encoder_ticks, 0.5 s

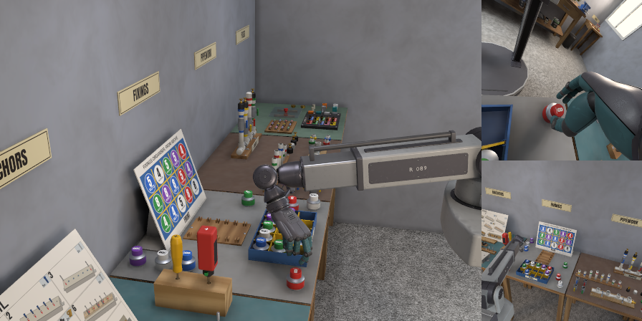R joints -11 83 120 28 -108 -130, 537 168 887, 0 0 -100, -80 60 0, 36, tips 14 22 122, 24 74 123, 6 73 122, -9 31 78, -18 32 69. Torso joints 657. Base. Camera 428 1379 1639, 20 -91 -36, -98 -21 -1
1924,2996,120,2365,820,573,36,14,22,122,24,74,123,6,73,122,-9,31,78,-18,32,69,657,0,0,2048

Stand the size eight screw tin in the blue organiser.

1890,2981,131,2352,822,544,37,15,22,122,24,74,123,6,73,122,-9,31,77,-18,32,70,657,0,0,2048
